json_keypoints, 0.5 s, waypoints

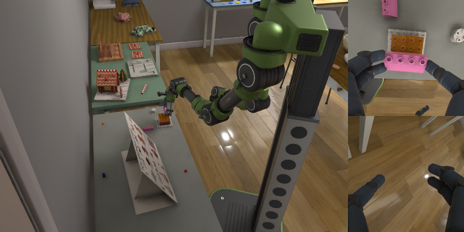R 391 -476 688, 50 -50 -71, 0 -82 57, 71, tips 0 -44 145, 12 44 146, -12 44 146. L 563 -216 830, 24 12 -96, 46 -89 0, 57, tips 0 36 138, 12 -38 139, -12 -38 139. Base. Camera 115 1151 1843, 23 -78 -59, -96 -28 0
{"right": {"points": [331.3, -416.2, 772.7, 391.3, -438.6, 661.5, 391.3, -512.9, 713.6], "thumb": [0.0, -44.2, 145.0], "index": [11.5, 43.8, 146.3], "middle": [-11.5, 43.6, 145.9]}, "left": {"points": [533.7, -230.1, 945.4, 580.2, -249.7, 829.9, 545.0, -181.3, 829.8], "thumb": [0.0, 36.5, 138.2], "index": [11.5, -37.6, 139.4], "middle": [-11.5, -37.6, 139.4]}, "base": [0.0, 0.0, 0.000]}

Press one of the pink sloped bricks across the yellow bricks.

{"right": {"points": [330.7, -414.7, 773.2, 390.8, -437.5, 662.2, 389.9, -511.7, 713.8], "index": [11.5, 44.2, 147.0], "middle": [-11.5, 44.1, 145.8]}, "left": {"points": [533.2, -232.4, 933.7, 575.5, -245.6, 817.9, 547.1, -190.3, 817.9], "thumb": [0.0, 9.5, 128.2], "index": [11.5, -14.6, 132.5], "middle": [-11.5, -13.6, 131.4]}, "base": [0.4, -0.5, 0.000]}
